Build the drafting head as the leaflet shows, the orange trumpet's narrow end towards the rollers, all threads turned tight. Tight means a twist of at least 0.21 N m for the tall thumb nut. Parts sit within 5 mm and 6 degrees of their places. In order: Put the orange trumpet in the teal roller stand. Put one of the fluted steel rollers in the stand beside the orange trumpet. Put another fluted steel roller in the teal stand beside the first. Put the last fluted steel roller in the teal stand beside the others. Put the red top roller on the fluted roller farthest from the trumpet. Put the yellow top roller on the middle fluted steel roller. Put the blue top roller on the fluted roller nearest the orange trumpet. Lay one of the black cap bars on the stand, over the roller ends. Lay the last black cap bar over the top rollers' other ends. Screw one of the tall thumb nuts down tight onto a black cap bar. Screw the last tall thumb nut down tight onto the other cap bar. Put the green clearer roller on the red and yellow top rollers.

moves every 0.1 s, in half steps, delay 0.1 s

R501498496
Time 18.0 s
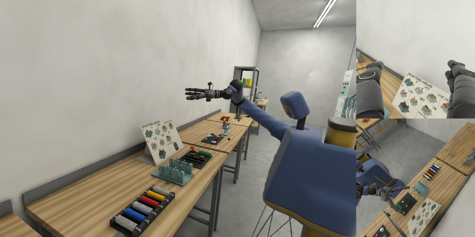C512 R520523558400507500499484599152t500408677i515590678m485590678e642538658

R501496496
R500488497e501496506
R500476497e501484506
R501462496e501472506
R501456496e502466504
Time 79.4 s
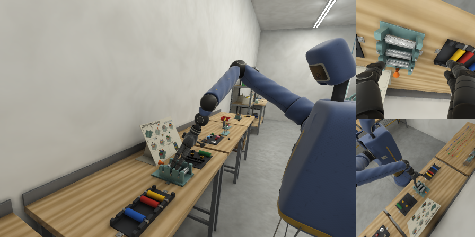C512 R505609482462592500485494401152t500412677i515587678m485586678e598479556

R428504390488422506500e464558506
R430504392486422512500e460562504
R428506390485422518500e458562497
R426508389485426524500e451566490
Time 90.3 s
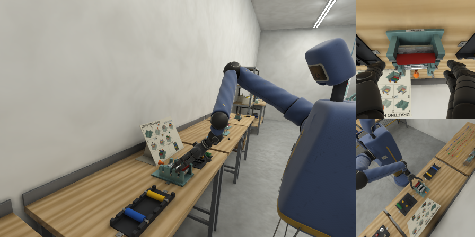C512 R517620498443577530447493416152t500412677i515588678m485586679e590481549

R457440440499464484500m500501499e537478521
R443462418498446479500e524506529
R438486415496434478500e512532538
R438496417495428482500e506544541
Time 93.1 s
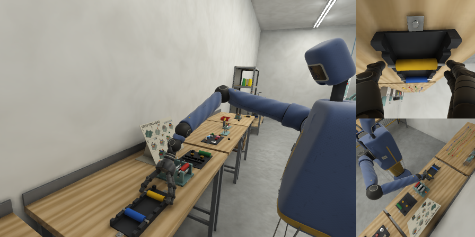C512 R480637445470576443584493446152t500412677i515587678m485586678e580519559

hold
R501498498501500498500t500504500i500496500m500496500
R500498497504500498500t500511500i500488500m500488500
R498498496504500498500t500511500m500488500
R498496496504500498500t500509499i500489499m500489499
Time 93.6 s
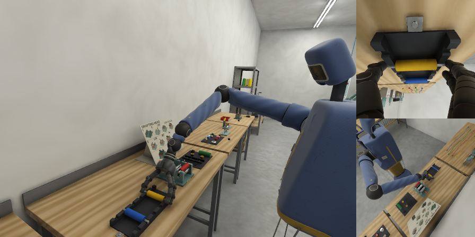C512 R480637445470578444584493446137t500419677i515579679m485579678e580519558

R500496497505500496500t500496500i500503500m500496500
R501496498507500497500t500498501i500497501
Rt500506503i500492503m500496502
Rt500517503i500483503m500488502
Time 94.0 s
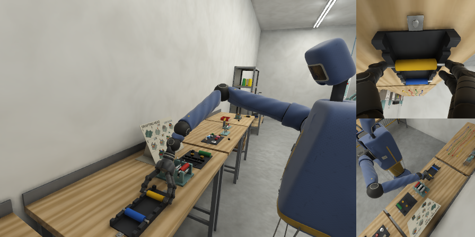C512 R480637445472580447584494446135t500418677i515579678m485572678e578516556

Rt500519502i500483502m500487501
Ri500483502m500490500
Rt500516502i500479502m500494500
Ri500476502
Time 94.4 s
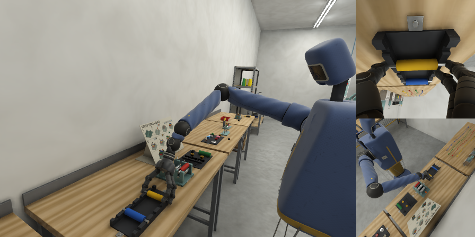C512 R480637445472580447584494446124t500424678i515580677m485561679e578516555

R500498497m500505501
Ri500476503m500510500
Rm500512498
Rm500512498
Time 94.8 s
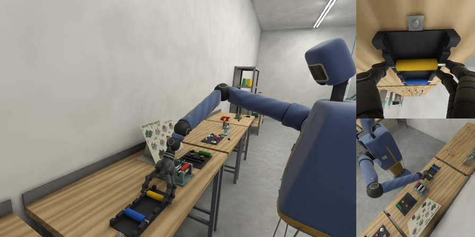C512 R480637445472580447584494446128t500423678i515579677m485568680e578516555

Rm500508499
Rm500503500
Rm500502501
hold
hold
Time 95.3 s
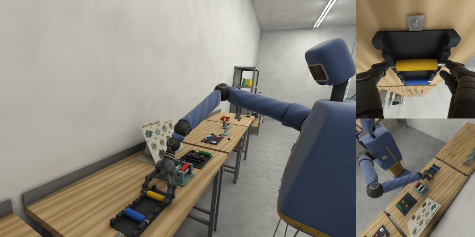C512 R480637445472580447584494446132t500423678i515579677m485576679e578516555

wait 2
R501478498
R501456498500502500500
R500426497502512497500e514450498
R503404500507524490500e515428486
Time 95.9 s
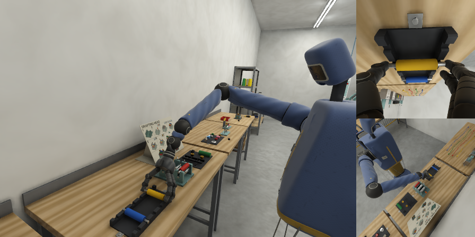C512 R480632445471580447583494445132t500423678i515579677m485576679e580511556

R510390514512542486500e523408485
R521392537513558485500e534404487
R533422565514568488500e540414496
R542458586512572489500e539436500
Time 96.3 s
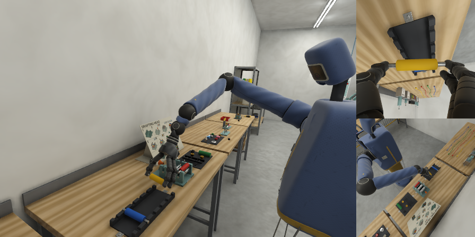C512 R482613449465585461564492424132t500423678i515579677m485576679e584496553

R545484593511572495500e532454503
R544494594510574500500e524464500
R545498593508574506500e517470497
R546500594506574512500e513472492
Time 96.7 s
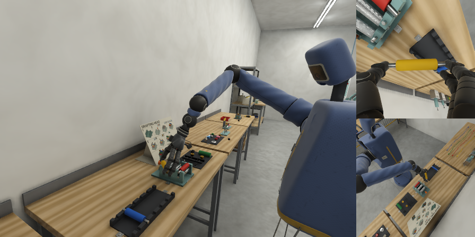C512 R490608469455589488518496402132t500423678i515579677m485576679e592484554

R552500600507574517500e512476496
R553504606505570521500e510486497
R547516599504560522500e505498503
R541532588503546520500e497512508
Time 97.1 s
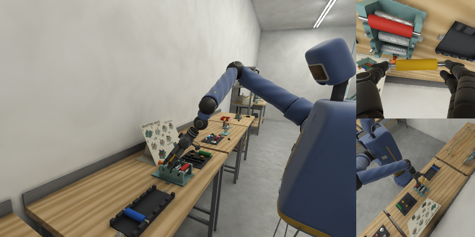C512 R500608491446583516467497406132t500423678i515579677m485576679e596479554

R527544556502528511500e485526504
R514548525501514506500e477532501
R505532506503506502500e481526499
R504512498e490514500
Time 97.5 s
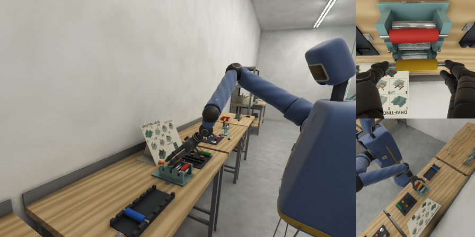C512 R505616504443577529447493415132t500423678i515579677m485576679e594483555

Re498508503
R502496497
hold
R503498500
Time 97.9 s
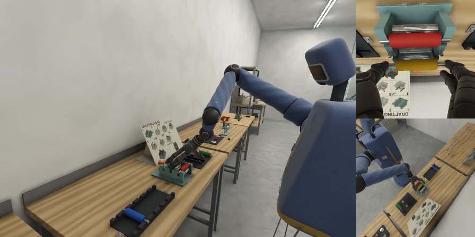C512 R505618504443577530446494416132t500423678i515579677m485576679e592484555

R506500499
R505504496
R502506497
R500508497
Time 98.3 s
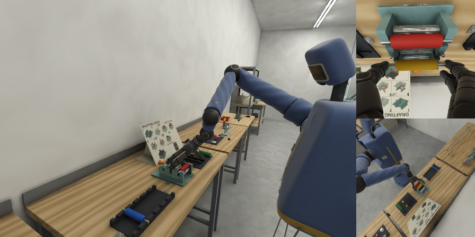C512 R506619505443577530446494416132t500423678i515579677m485576679e592485555

R500508497
R501508496e496508502
R502508497e496508502
R501508496e497510505
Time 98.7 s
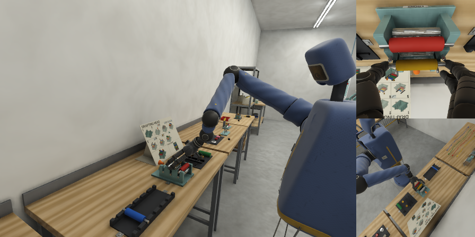C512 R506621505443577530446494416132t500423678i515579677m485576679e591486555

R501508496e498514506
R502508497e498514506
R501508498e498512506
R502508497
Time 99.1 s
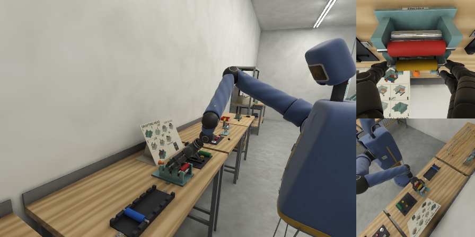C512 R506624505443577530446494416132t500423678i515579677m485576679e590488555

R502510497
hold
hold
hold
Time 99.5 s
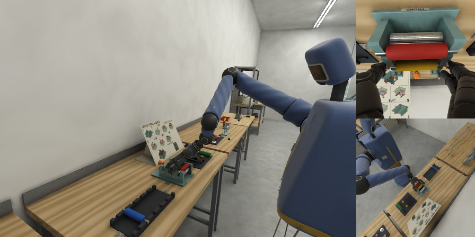C512 R505625505443577531446494416132t500423678i515579677m485576679e589489555

Rt500511502i500482503m500503500
Rt500504501i500494501m500501500
R502496497t500499500i500501500
Rt500498500i500502500m500501500
R502494497t500497500i500503500m500503500
R502490497t500496500i500504500m500504500
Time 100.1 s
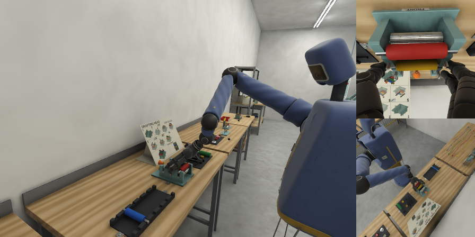C512 R506625505443577531446494416136t500422678i515582677m485578679e589489555

R501476496t500492500i500506501m500507500
R497458493t500493499i500504501m500505499
R491434479500494497500i500501501e523460495
R480424459500488493500m500501499e522454489
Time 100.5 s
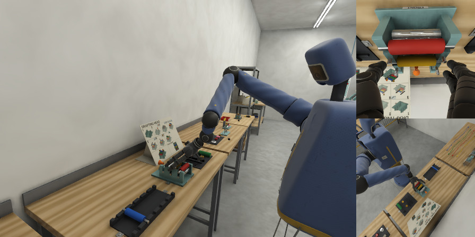C512 R506621505443577530446494416150t500414677i515588677m485585679e591486555

R465438429499478487500e505468482
R453466403499466484500m500501500e485492477
R446486393499458484500e474510482
R444496389497450483500e472522488
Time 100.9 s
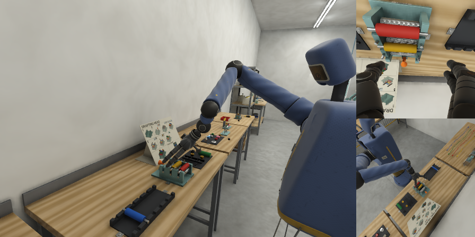C512 R500609491445581522459497409152t500412676i515587678m485586678e592479550

R446502389496446485500e473530493
R448500390495442487500e473534496
R448502390492438490500e472540498
R445502390492436494500e471544496
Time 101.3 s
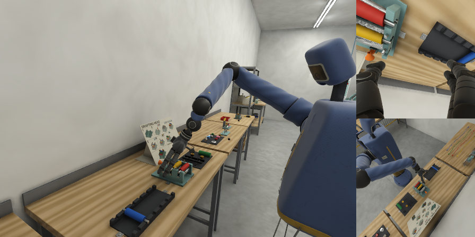C512 R489609468451587501495499400152t500412676i515587678m485586678e586483545

R445502390490434500500e467548494
R446504389489436505500e464550489
R445502390488438506500e460554484
R445506390489442509500e456558479
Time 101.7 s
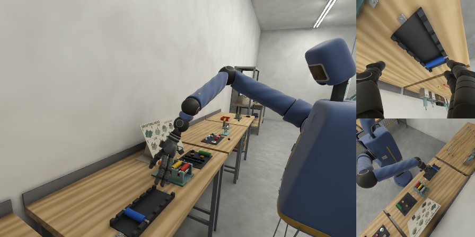C512 R478610445458588475540493409152t500412676i515587678m485586678e579490542

R445508390488446514500e454558472
R448516393487450515500e451562465
R455536407488460514500e453572467
R466556430489468512500e458578476
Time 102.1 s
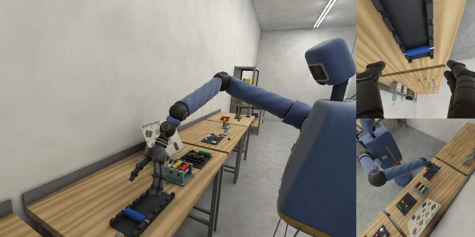C512 R466612419468581452575491435152t500412676i515587678m485586678e566503532

R482564460492478511500e471572492
R493558485494488508500e483558503
R501536498497496505500
R503514500
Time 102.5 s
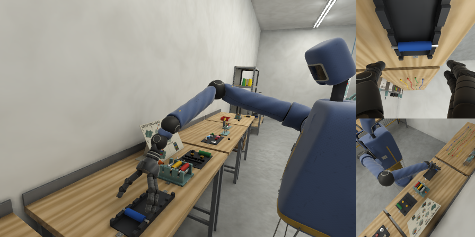C512 R462623412470577444584493446152t500412676i515587678m485586678e562512530

hold
R501500498
hold
hold
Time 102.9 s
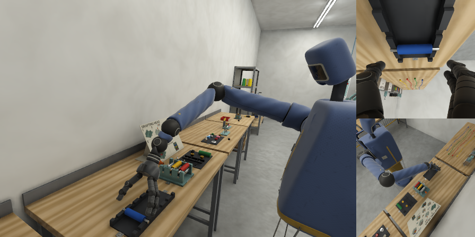C512 R463625412470577443584493446152t500412676i515587678m485586678e562514531

hold
R502500501
hold
hold
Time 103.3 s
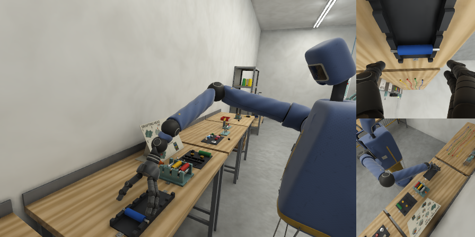C512 R463625412470577443584493446152t500412676i515587678m485586678e562514531

hold
R500512497
R500528497
R500542500
R499546502
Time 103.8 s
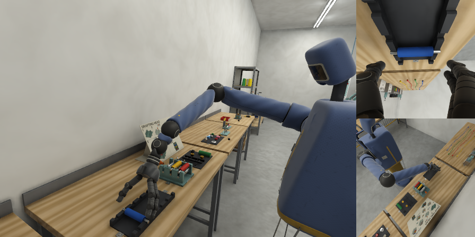C512 R462628412470577443584493446152t500412676i515587678m485586678e562516531

R499542502
R500532500e493522495
R501514498
R502502497
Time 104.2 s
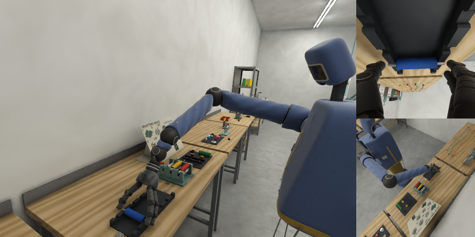C512 R462637413470577443584493446152t500412676i515587678m485586678e560522531

hold
hold
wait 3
R501496498
hold
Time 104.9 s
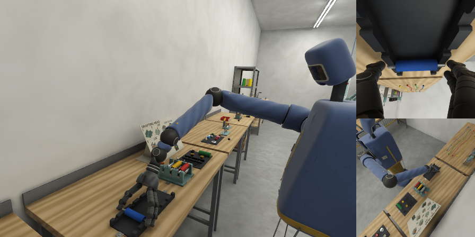C512 R462637412470577443584493446152t500412676i515587678m485586678e560522530

hold
hold
R500498497503500500500t500509500i500490501m500492500
R500498497504500498500t500512500i500487501m500489500
R501496496504500498500t500511500i500488500m500489500
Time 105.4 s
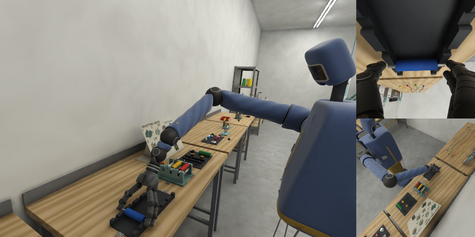C512 R462637412470577444584494446143t500417677i515582678m485582679e560522530

R502498497504500498500t500508500i500502500m500491500
R501496498504500498500t500501502i500497501m500500501
R501496498504500498500t500507503i500490503m500497502
Rt500511503i500481503m500493502
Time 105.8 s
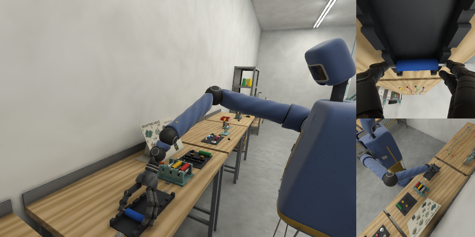C512 R462637412471579446584494446133t500422677i515581678m485574679e559520528

Rt500512503i500485503
Rt500515502i500482502m500491500
Rt500516502m500494500
Ri500481502m500512497
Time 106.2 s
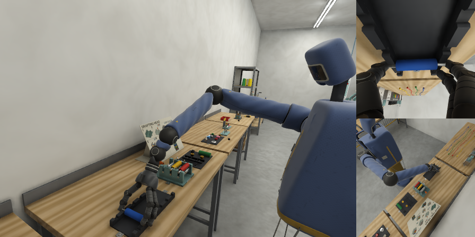C512 R462637412471580447584494446127t500423678i515580678m485565680e559519527

Rt500514501m500511498
Rm500512498
R501498498501498498500m500507499
Rt500514502i500480503m500505499
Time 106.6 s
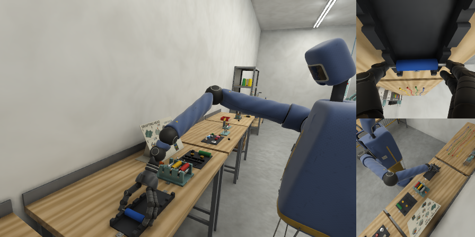C512 R462637412471580447584494446132t500424677i515580677m485577678e559519527

Rm500504499
Rm500504500
hold
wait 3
R503478500
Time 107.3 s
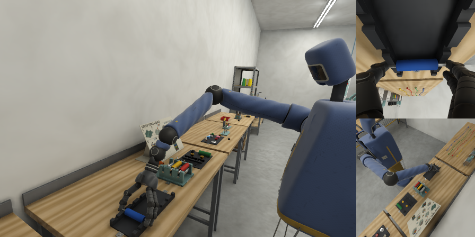C512 R462637412472580447584494446135t500424677i515580677m485583678e559519526

R501458498500500500500
R501430498501506498500
R503412500503512495500e513442495
R506396512506522492500e521422495
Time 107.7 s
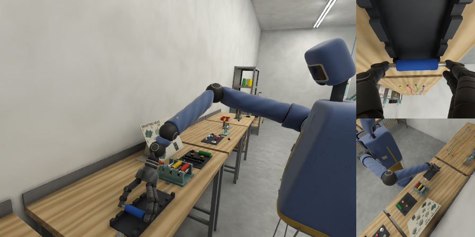C512 R462630412471580448583494445135t500424677i515580677m485583678e560515527

R513392531507530490500e529416501
R524416563508538489500
R536448591510544490500
R540476609510548490500e543458543
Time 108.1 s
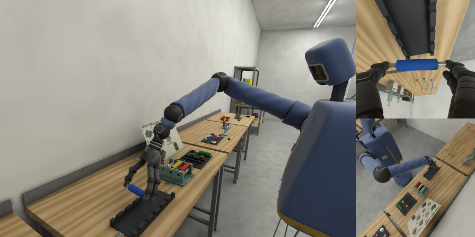C512 R464611419467585458569492429135t500424677i515580677m485583678e566498528

R543490613510552492500e541464539
R543498613511556495500e538470537
R543500613510558497500e536474533
R543498613507558500500e534476531
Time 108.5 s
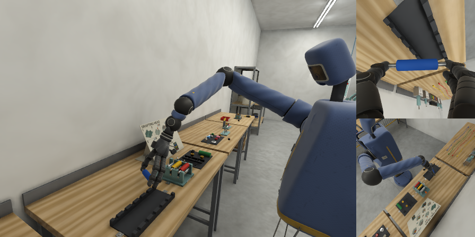C512 R472608443459588477538494408135t500424677i515580677m485583678e576490537

R542500610507558505500e532480527
R541498612507558507500e530482526
R541502612506556509500e529486525
R541500612505552513500e529490528
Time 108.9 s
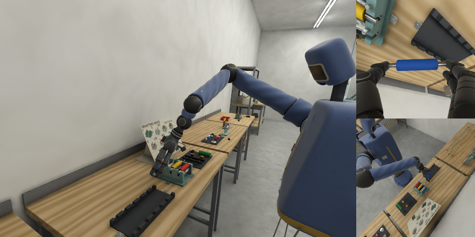C512 R480608467451587499498498400135t500424677i515580677m485583678e583485544

R541500612504548515500e531494532
R543502613503544517500e533496536
R541504612501540516500e535500537
R537518600502534514500
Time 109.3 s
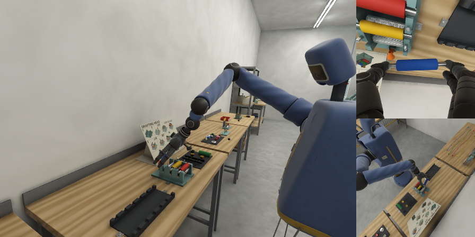C512 R488608492445582518464497407135t500424677i515580677m485583678e591482552

R531532581502526511500
R520544551503516507500
R508544520e489532512
R502530501502502501500e487522501
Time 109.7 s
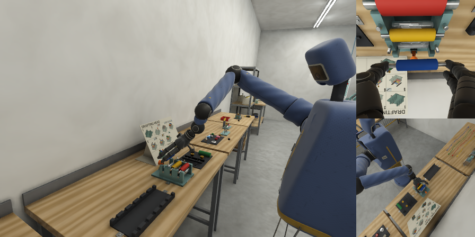C512 R494614510443577529448493415135t500424677i515580677m485583678e595487559

hold
R502496497
hold
hold
